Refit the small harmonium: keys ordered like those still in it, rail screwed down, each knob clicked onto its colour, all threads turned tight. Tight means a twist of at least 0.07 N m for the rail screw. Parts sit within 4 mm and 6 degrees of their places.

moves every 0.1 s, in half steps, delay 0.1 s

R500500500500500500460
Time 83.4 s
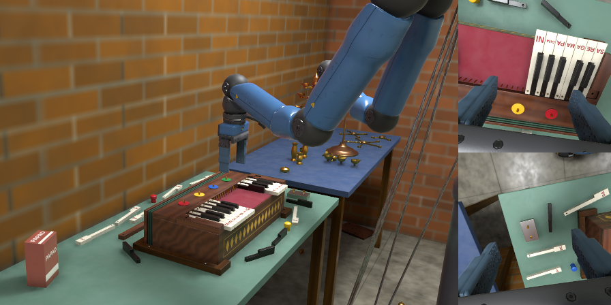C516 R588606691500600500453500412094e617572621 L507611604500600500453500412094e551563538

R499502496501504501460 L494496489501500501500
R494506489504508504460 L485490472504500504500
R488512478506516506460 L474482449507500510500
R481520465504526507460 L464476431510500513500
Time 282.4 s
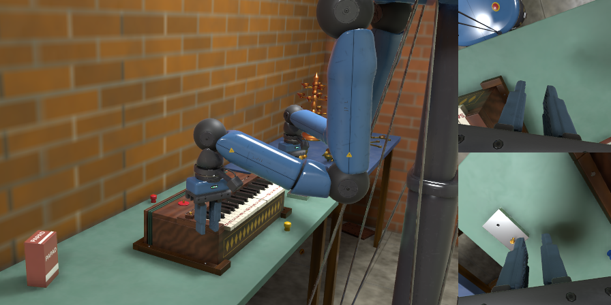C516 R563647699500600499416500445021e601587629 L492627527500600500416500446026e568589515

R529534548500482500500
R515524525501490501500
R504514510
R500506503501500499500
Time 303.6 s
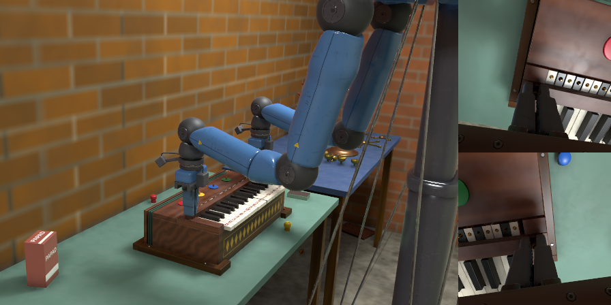C516 R530637671500600500546500589008e594587623 L479637575500600500545500590008e542587528

R503498500500500500500
hold
R500500500
hold
hold
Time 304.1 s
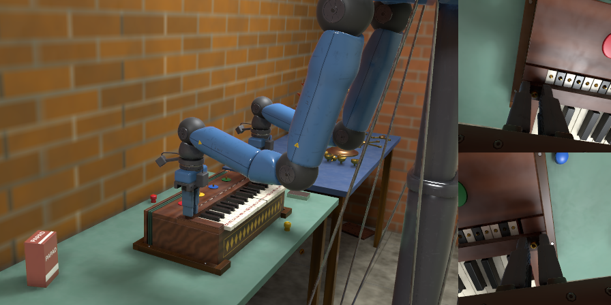C516 R531637671500600500547500588015e594587623 L479637575500600500546500589015e542587528

hold
R500500500500454500500 L501500499500454500500
R500498500500408500500 L501498499500408500500
R500498500501394499500 L501498499500392500500
R500500500501392499500 L500500500500392500500
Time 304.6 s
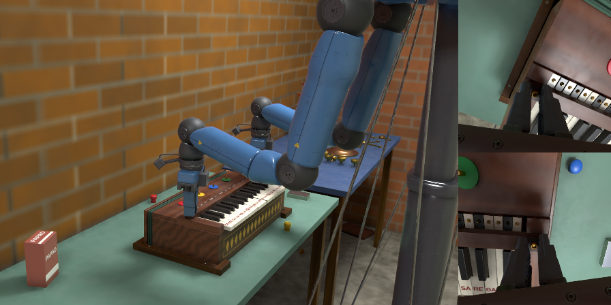C516 R531637671500600500513500599015e594587623 L479637575500600500512500599015e543587528

R499500499500392500500 L500500500500392500500
R500498500500392500500 L500498500500392500500
R500498500500392500500 L500498500500392500500
R501500499499392499500 L500500500500392500500
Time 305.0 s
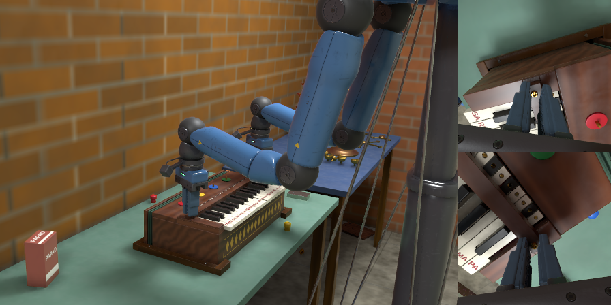C516 R530636671500600500436500577015e594587623 L479636575500600500435500576015e543587528

R500500500499392499500 L500500500500392500500
R500500500500392500500 L500498500500392500500
R500498500500392500500 L500498500500392500500
R500498500500392500500 L503500500500392500500
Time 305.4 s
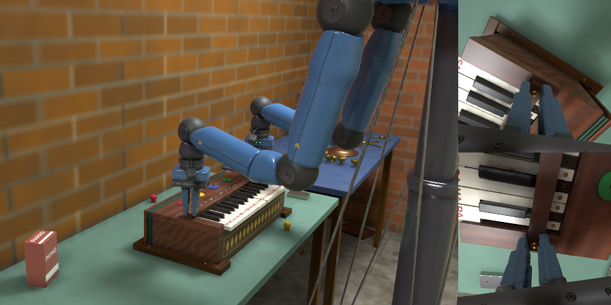C516 R530637671500600500400500504015e594587623 L479636575500600500400500502015e543587528

R500500500500392500500 L501500499500392500500
R500500500500392500500 L500498500501392499500
R500500500500392500500 L500498500501392499500
R500498500501392499500 L500500500500392500500
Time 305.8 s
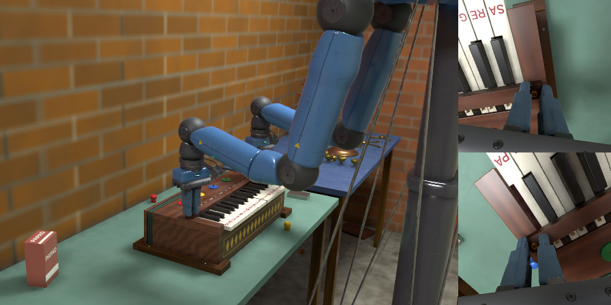C516 R530636671500600500430500429015e594587623 L479636575500600500431500428015e543587528

R501498499501392499500 L500500500500392500500
R501500499500392500500 L500500500500392500500
R500500500500392500500 L500500500500392500500
R500500500500392500500 L500498500500392500500
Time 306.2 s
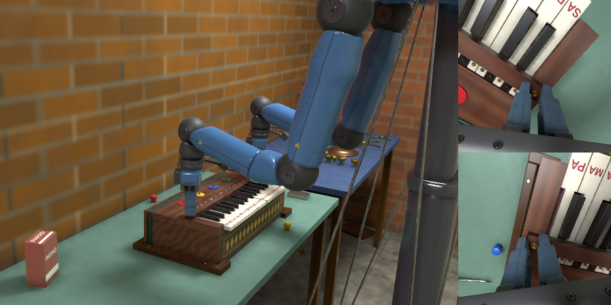C516 R531636671500600500505500400015e594587623 L479636575500600500507500400015e543587528

R500500500500392500500 L500498500500392500500
R500500500500392500500 L500500500500392500500
R500498500500392500500 L500500500501392499500
R500498500500392500500 L500500500501392499500
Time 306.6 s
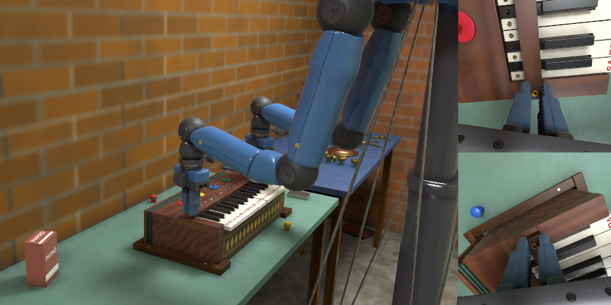C516 R530636671500600500578500437015e594587623 L479636575500600500579500438015e543587528

R500500500501392499500 L501500499500392500500
R500500500501392499500 L501500499500392500500
R500498500500392500500 L500498500500392500500
R500498500500398500500 L500498500500398500500
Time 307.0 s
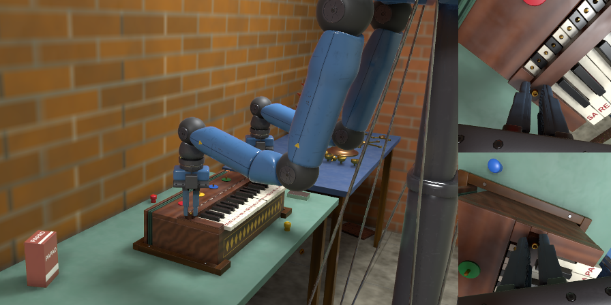C516 R530636671500600500599499515015e594587623 L479636575500600500599500517015e543587528

R501500499500424500500 L501500501500424500500
R501500499500456500500 L500500500500456500500
R500500500500480500500 L500500500500480500500
hold
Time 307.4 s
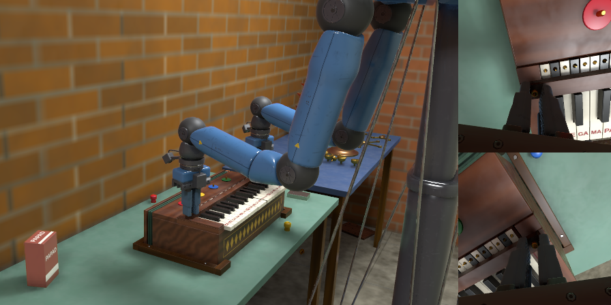C516 R531636671500600500574500567015e594587623 L479636575500600500573500568015e543587528

hold
R500500500500500500485 L500498500500500500485
hold
hold
hold
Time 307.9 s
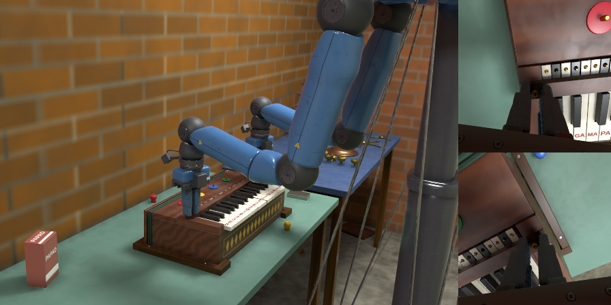C516 R530637671500600500573500569010e594587623 L479636575500600500571500570013e543587528

hold
hold
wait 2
R500498500500546500500 L500500500500548500500
R500498500500594500500 L500500500500594500500
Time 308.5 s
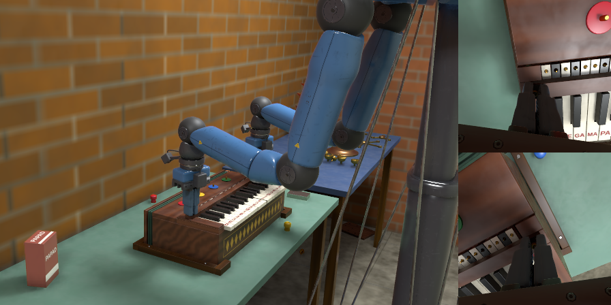C516 R530637671500600500573500569008e594587623 L479636575500600500571500570008e543587528

R500498500500608500500 L500500500500606500500
R500498500500606500500 L500500500500606500500
R500498500500606500500 L500500500500608500500
R500498500501608501500 L499500499500608500500
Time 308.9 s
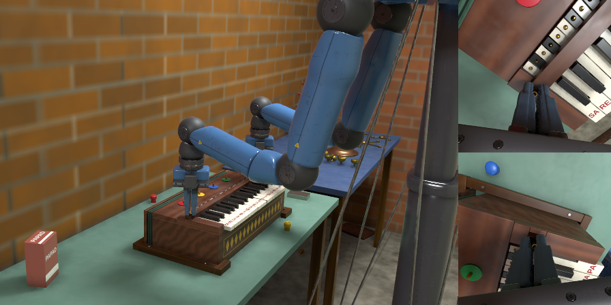C516 R531637671501600500599499489008e594587623 L479636575500600500600500490008e543587528

R499498499501608501500 L499500499500608500500
R499498499500608500500 L499500499500608500500
R500498500499608501500 L499500499501608501500
R500498500499608501500 L500500500501608501500
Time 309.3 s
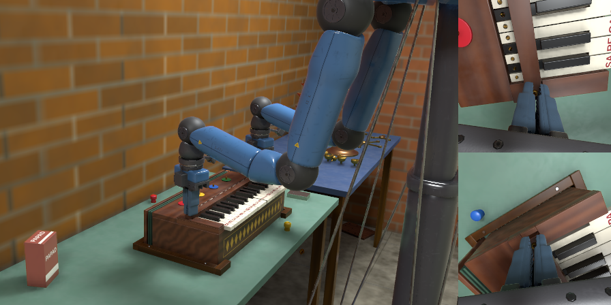C516 R531637671500600500559500419008e594587623 L479636575500600500560500420008e542587528

R500498500500608500500 L500500500500608500500
R500498500500608500500 L499500499500608500500
R500498500500608500500 L499500499500608500500
R500498500500608500500 L499500499500608500500
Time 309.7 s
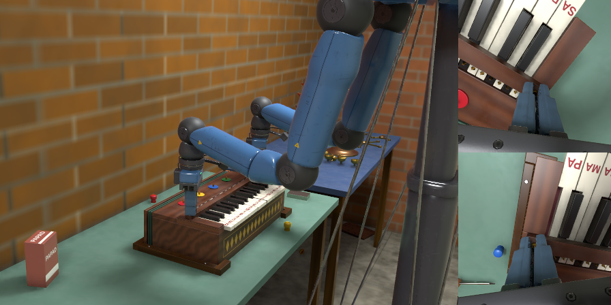C516 R531637671500600500480500402008e594587623 L479636575501600500481500402008e543587528

R500498500500608500500 L499500499501608501500
R500498500500608500500 L500500500501606501500
R500498500500608500500 L500500500499608501500
R500498500500608500500 L500500500499608501500
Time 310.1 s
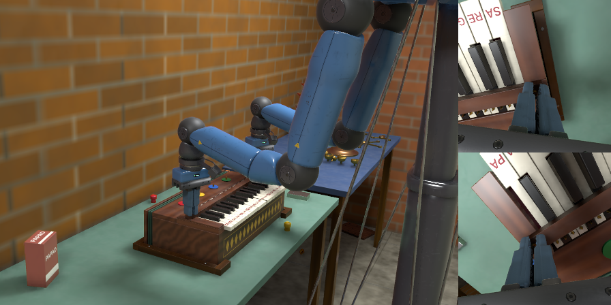C516 R531637671500600500414500449008e594587623 L479636575500600500415501448008e543587528

R500498500500608500500 L500500500500608500500
R500498500500608500500 L500500500500608500500
R500498500500608500500 L500500500501608501500
R500498500500608500500 L500500500501608501500
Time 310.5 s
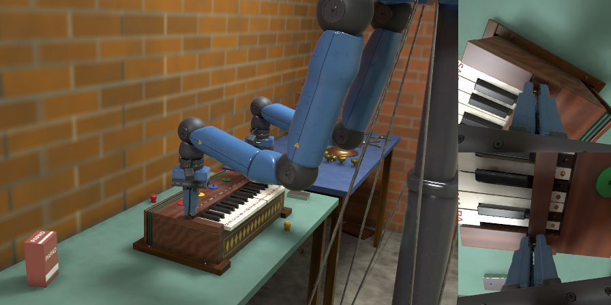C516 R531637671500600500402500519008e594587623 L479636575500600500402500518008e543587528

R500498500500608500500 L500500500500608500500
R500498500501608501500 L500500500500608500500
R500498500501608501500 L500500500500608500500
R500498500500608500500 L500500500500608500500
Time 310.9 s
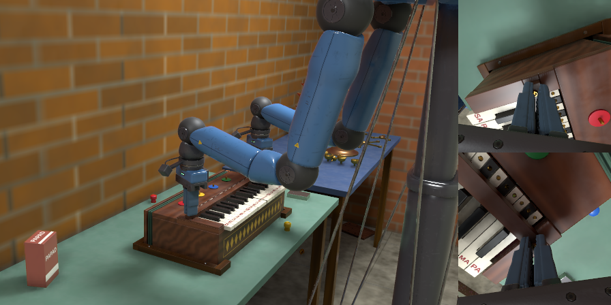C516 R530637671500600500458500591008e594587623 L479636575500600500456500590008e543587528

R500498500500608500500 L500500500500608500500
R500498500500602500500 L500500500500602500500
R500498500500576500500 L500500500500576500500
R500498500500544500510 L500500500500544500510
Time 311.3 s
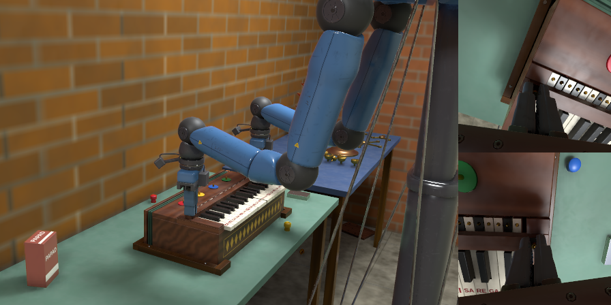C516 R530637671500600500534500594008e594587623 L479636575500600500532500595008e543587528

R500498500500520500507 L500500500500520500507
hold
hold
hold
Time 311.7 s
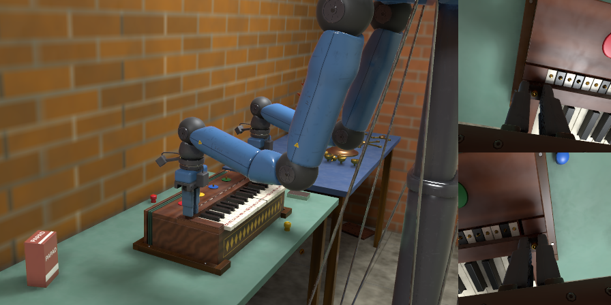C516 R530637671500600500547500588018e594587623 L479637575500600500545500589014e542587528

hold
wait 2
R501500499500454500500 L501500499503454500500
R501500499500408500500 L501500499503408500500
R500500500500394500500 L500498500500394500500
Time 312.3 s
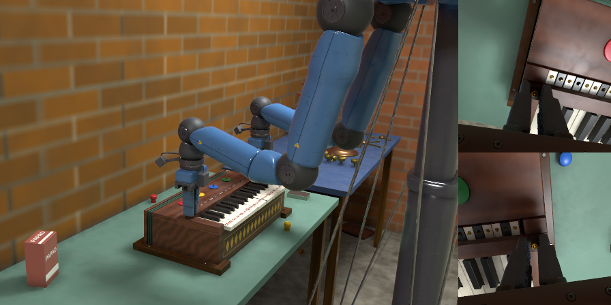C516 R530637671500600500533500594015e594587623 L479637575500600500532500595015e543587528

R500500500500392500500 L500498500499392499500
R500498500500392500500 L500500500499392499500
R500498500500392500500 L500500500500392500500
R500500500500392500500 L500498500500392500500
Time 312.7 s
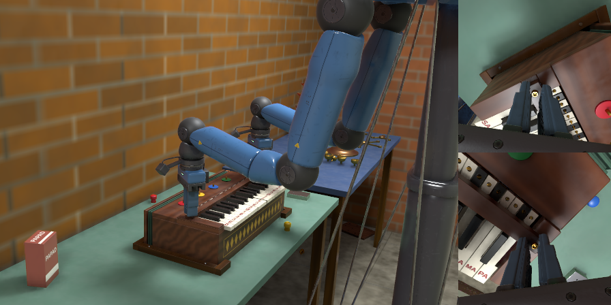C516 R530636671500600500453500588015e594587623 L479637575500600500452500588015e543587528

R501500499500392500500 L500498500500392500500
R501500499500392500500 L500498500500392500500
R500498500500392500500 L500500500500392500500
R500498500500392500500 L500500500500392500500
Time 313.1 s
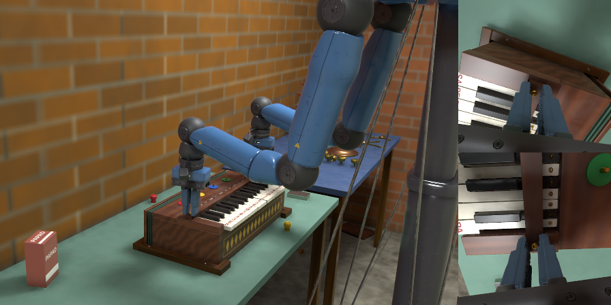C516 R530637671500600500403500524015e594587623 L479636575500600500403500523015e543587528

R500500500500392500500 L501500501501392499500
R501500501501392499500 L501498501501392499500
R501500501501392499500 L501498499499392499500
R500498500500392500500 L501500499499392499500
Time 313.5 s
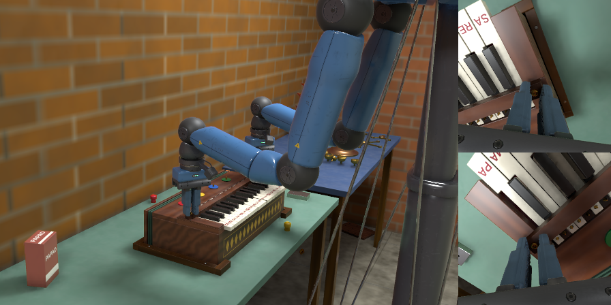C516 R531637671500600500417500445015e594587623 L479636575500600501417500444015e543587528

R500498500500392500500 L500500500500392500500
R500500500500392500500 L500500500500392500500
R500500500500392500500 L500500500500392500500
R500500500500392500500 L500500500500392500500
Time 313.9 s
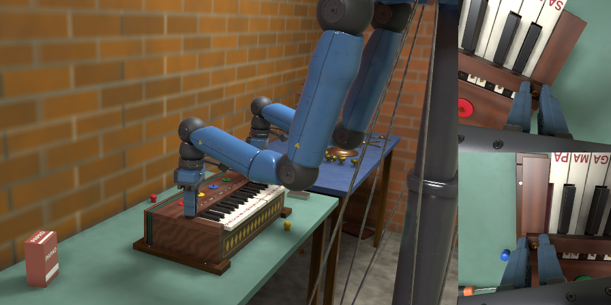C516 R531636671500600500485500401015e594587623 L479636575500600500486500401015e543587528

R500500500501392499500 L500498500500392500500
R500500500501392499500 L500498500501394499500
R500498500500392500500 L500500500501394499500
R501498499500392500500 L500500500500392500500
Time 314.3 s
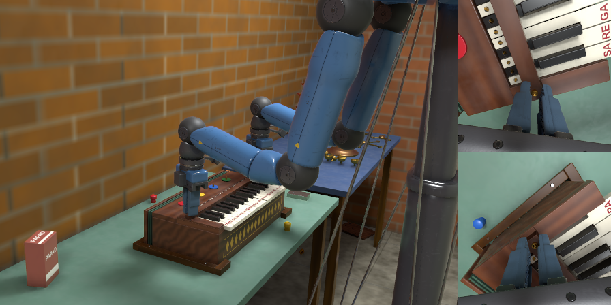C516 R530637671500600500563500422015e594587623 L479636575500600500564500423015e543587528

R501500499500392500500 L500500500500392500500
R500500500500392500500 L501500499500392500500
R500500500500392500500 L501498499499392499500
R500498500500392500500 L500498500500392500500
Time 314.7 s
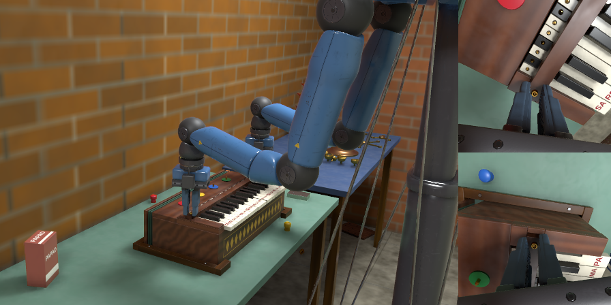C516 R531637671500600500600500494015e594587623 L479636575500600501600500495015e543587527

R500500500500398500500 L500500500500398500500
R500500500500426500500 L500500500500424500500
R500500500500456500500 L500500500500456500500
R500498500500480500500 L500500500500480500500
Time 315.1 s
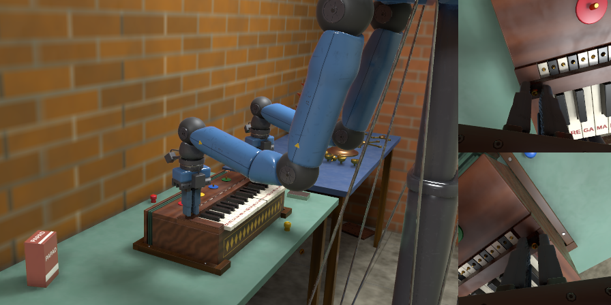C516 R531637671500600500579500562015e594587623 L479636575500600500578500563015e543587528

hold
L500498500
R500500500500500500485 L500498500500500500485
hold
hold
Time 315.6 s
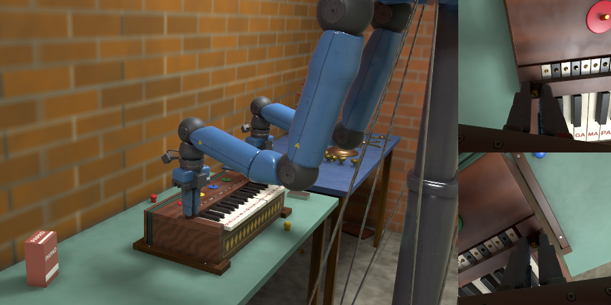C516 R530636671500600500573500569015e594587623 L479636575500600500572500570015e543587528

hold
hold
hold
hold
